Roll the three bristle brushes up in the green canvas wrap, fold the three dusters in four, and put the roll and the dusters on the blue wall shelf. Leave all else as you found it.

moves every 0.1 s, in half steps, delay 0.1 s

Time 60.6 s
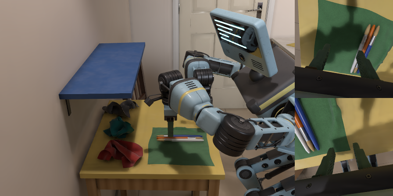C525 R553665535500600499511501599039e555617612 L515650496500600502508498600058e555613432

hold
L500500500498500500500
hold
hold
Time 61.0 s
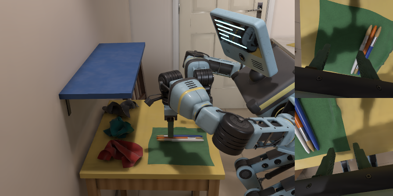C525 R553665535500600499511501599039e555617612 L515650496500600500507500600058e555613433

L495502514500500500497
L491506530500500500493
R500502500500498500500 L486512549
L482518561502500500495e476498553
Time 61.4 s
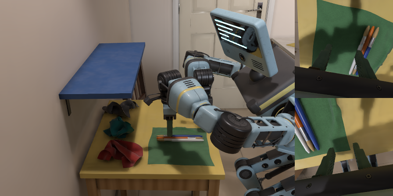C525 R553665535500600499511501599039e555617612 L514651501500600500507500600051e552613438

R500504500 L479524573e475498563
R500504500500498500497 L479528579500500500494
R502506500 L479530581
R502510500 L481536579
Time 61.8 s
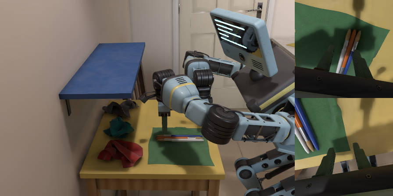C525 R553665535500600499510501600036e555617612 L510655514500600500507500600040e548613448

R500510500500498500500 L481538575
R502512500 L483542573500500502496
R502514500498498500500 L487540565498500502500e491510566
R500516500498498500500 L490536552
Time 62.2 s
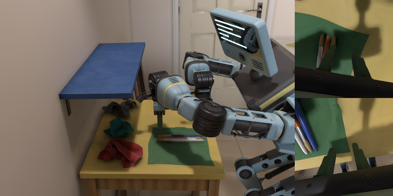C525 R553668535500600499508501600036e554619612 L506665532500600499507501600036e544618467

R500512500500498500500 L492526538
R500506498 L495518524
R500504498 L498510512
R500502500
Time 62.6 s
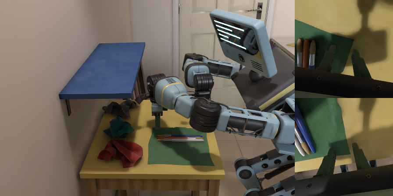C525 R553670535500600498507502600036e554621612 L505670540500600499507501600036e543620474

hold
hold
R500506500 L500504500
R500516500 L500516500
R500520500 L500520498
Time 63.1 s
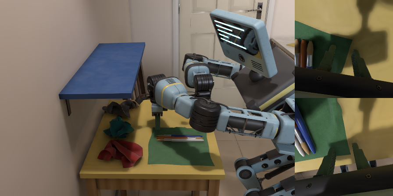C525 R553671535500600498507502600036e554621612 L505671540500600499507501600036e543620474

R500514500 L500516498
R500506500 L500508500
R500506500 L500508500
R500508500
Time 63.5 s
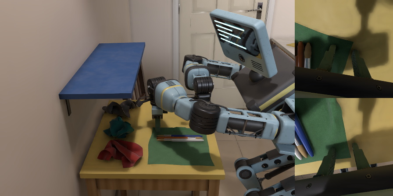C525 R553674535500600498507502600036e554623612 L505674540500600499507501600036e543621473

hold
R500506498500500500494 L500508500500500500494
R500506496 L500508498
R500506496500500500494 L500506496500500500494
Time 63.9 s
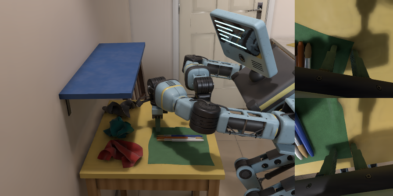C525 R553674534500600499507501600030e554623612 L505674540499600499507502600030e543621473

R500506494 L500506494
R500506494500500500494 L500508494500502498494
R500506494 L498506494
R498506494500500500495 L498506494500500500495
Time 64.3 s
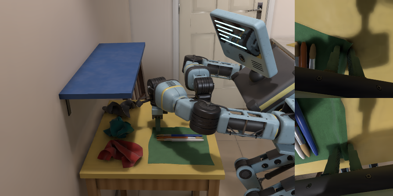C525 R553674533500600498507502600018e554623611 L505674539500600498508502600019e543622472

R498506494 L500508494
R498506494500500500496 L500508494500500500496
R498506494 L500506492
R500506494502500500497 L500506494500500500497
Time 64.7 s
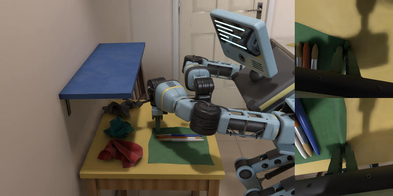C525 R553674532500600498507502600009e553623610 L505674538500600498508502600009e543622471

R500506494 L498508492
R500506494500500500497 L498506494500500498497
R498504494 L500506494
R498506494 L500508494500500500500
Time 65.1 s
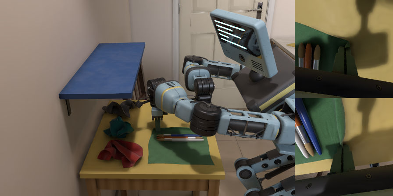C525 R553674531500600498507502600002e553623609 L504674536500600499508501600002e543622470

hold
hold
R500506500500500500504 L500508500500500498504
hold
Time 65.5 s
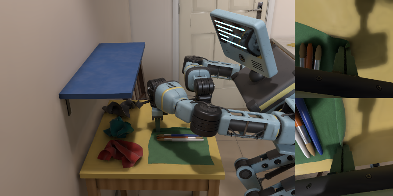C525 R553674531500600498507502600002e553623609 L504674536500600499508501600002e543622469

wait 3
R500498498 L500500498
R500492498502500498500 L500492498
R498480496504500498500 L500482496
R500472494504500500500 L500472492
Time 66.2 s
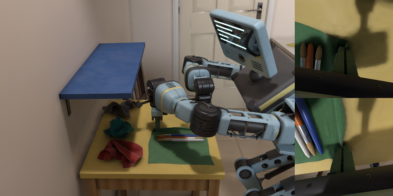C525 R553673530500600499507501600002e553622608 L504673536500600499508501600002e543622469

R500470490 L499468486502500500500
R499470486 L499470480
R499472480 L499474472
R499478474 L499478470
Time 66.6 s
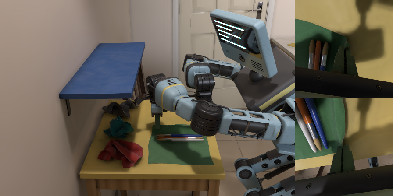C525 R553666528500600500507500600002e554618604 L504666532500600500508500600002e544618466

R499484468 L497482466e507484472
R497488466 L497486464e505488474
R496492462 L496492462e505496470
R496496462 L498498462
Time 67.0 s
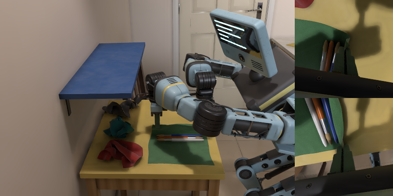C525 R552663522500600500507500600002e554616598 L504663526500600500508500600002e545616461

R498504462 L496504460
R498512462 L496510462
R497518466 L497518466
R497520470 L499522470
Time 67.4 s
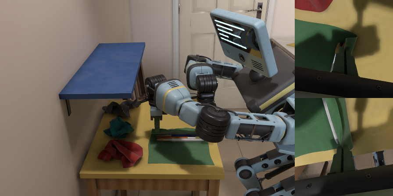C525 R551664513500600500507500600002e554617588 L503664517500600500508500600002e546618452

R499522476 L499522476
R499522482 L499520482
R500518488 L498518488
R500514492 L500514494
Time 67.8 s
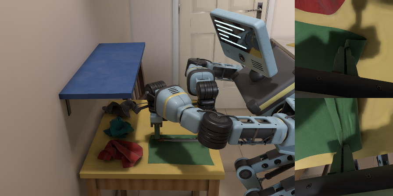C525 R551668508500600500507500600002e554619585 L503668512500600500508500600002e546621448

L500508498
hold
hold
hold
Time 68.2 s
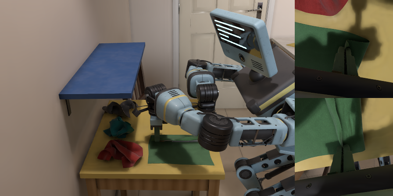C525 R551670508500600500507500600002e554620584 L502670511500600500508500600002e546621448

R500500498498500498510 L500500496496500500510
R500500494494500498520 L500498492494500500520
R498500488490500500500 L500498488490498502500
R497498484486500503509 L499498484486498503506
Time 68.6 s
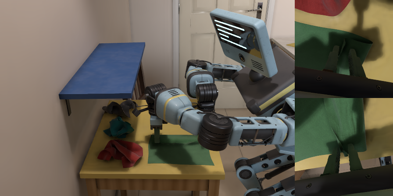C525 R551670506500600496507504600022e554621585 L502669510500600495507505600022e546620449

R499500480482500503500 L499502482484500501500e500486510
R499504476482500501500 L497504478482500501500
R499506476482500501500 L497506476480500501500
R497506476482502501500 L499506476482500501500
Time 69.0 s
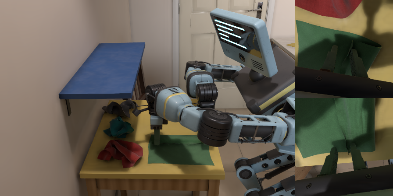C525 R551670501499599484507517598028e553623587 L502670505499598482507518598028e546618451

R497500482484502501500 L499498482486500501500
R498490488490500500500 L499490486490500500500
R500478492494500500500 L500478492494500500500
R500472496496500500507 L500472496498500500507
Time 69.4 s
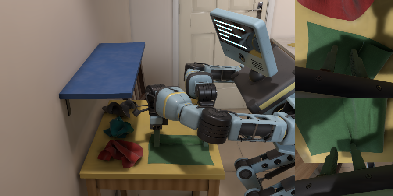C525 R550669499499597476508524597028e553625588 L502669502499597475507525596028e546617452

R502470502500500500500 L500470504
R500474508502500500503 L502474508500500500508
R500478510 L502478510
R500482512502500500500 L500482512502500500500
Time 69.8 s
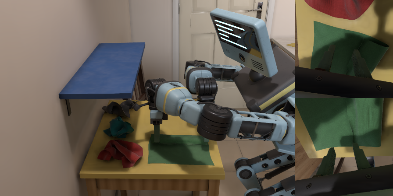C525 R550663499499597475508525597038e553622589 L502663503498597474507526596039e546614453

R500486510 L500486510
R500492506 L500490508
R500496504
R500498502500500500503
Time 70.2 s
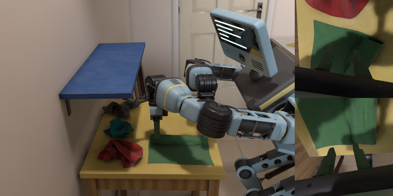C525 R550660501499597476508524597038e553620590 L502660505498597475507525597039e546613455

R500500500
hold
hold
hold
R503498516e501490514 L502500502500500500503
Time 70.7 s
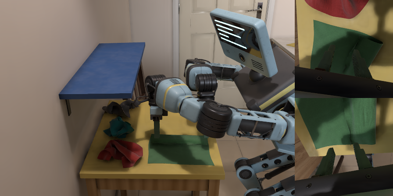C525 R550660501499597476508524597041e553620590 L502660505498597475507525597039e546613455

R505496534502500500500 L506500502500500500506
R506492554504500500500 L510498506
R509490568506500500500 L512500506502500500505
R509488582506500500500 L514500507e504494494
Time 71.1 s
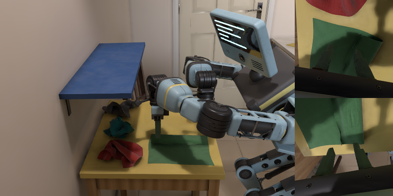C525 R552659512499598479508521597041e553618599 L504660506498597476507524597050e547613454

R512490590508500500500 L516500509500500500504e504494496
R512490594508500500500 L518500509500500500500e502496498
R512492594508500500500 L518502509500500500504e502500496
R510494594508500500500 L516500507e502496498
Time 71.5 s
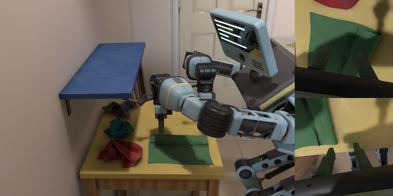C525 R554657529499598483508517598041e555618612 L507660507498597476507524597058e547612454

R510494594508498498500 L516498509502500500504
R510494594508498498500 L518498509
R510498592508500500500 L518500507502500500504
R508498594508500500500e537502579 L518500507
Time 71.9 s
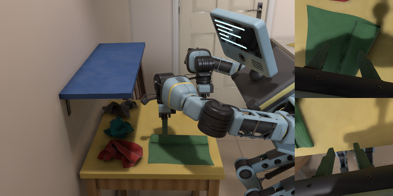C525 R556656549500599488507512599041e559618628 L511660509498597477507523597066e547612453

R508498594508500500500e541504576 L518500507500500500503
R506500594506500500500e545510572 L518500509
R506502592506500500500e549512572 L518500509502500500503
R506504592e557514574 L518504507
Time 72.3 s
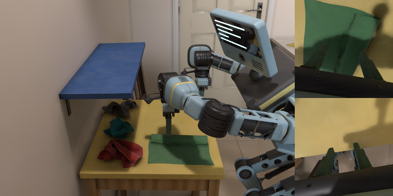C525 R558656569499600492507508599041e568620645 L515660511498597477507523597072e547611453

R506504594504500500500e561516568 L518504505500500498504
R508504594506500500500e563518564 L520502507
R508506594e569518561 L520504509500500500503
R506508592504500498500e572516557 L518504507
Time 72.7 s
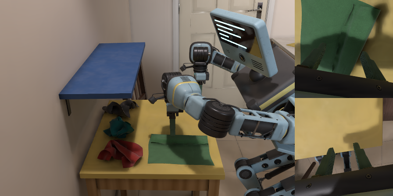C525 R560657591500600495507505600041e585624663 L520661513498597478507522597079e548611452

R506508594506502498500 L518504507502500500503
R508510592506502500500 L520506507
R508510592506500500500 L520506507500500500503
R505510582 L518504507500500500500
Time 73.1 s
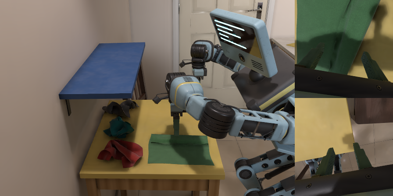C525 R561658609500600498508502600041e597627671 L523662514498598479507521597085e548612452

R505510568504500500500 L514504505
R502508550 L510504504
R503504534 L508502502
R501502518502500500500
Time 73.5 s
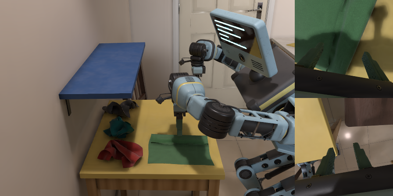C525 R562660622501600499507501600041e610631677 L526663515498598479507521597085e548612452

hold
hold
hold
L500506498504502500500
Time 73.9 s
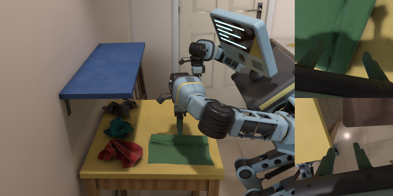C525 R562660623501600500507500600041e611631677 L527663515498598479507521597085e547612452

L500510494510502498500
L500516492514504497500
L500522492516506497497
L500524494518506499500
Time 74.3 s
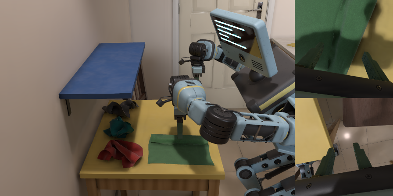C525 R562660623501600500507500600041e611631677 L527666514499599488510512599082e548615446

L498524494516504499500
L500526496514502499500
L500526498510502498500e505516478
L500520500506500498500e503510486
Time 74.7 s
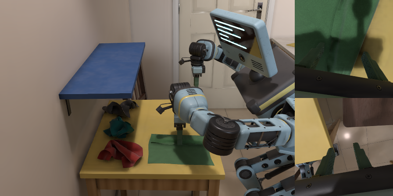C525 R562660623501600500507500600041e611631677 L527671513499600498512503599082e549619441

L498512500504500500500e502504494
L500506500
hold
hold
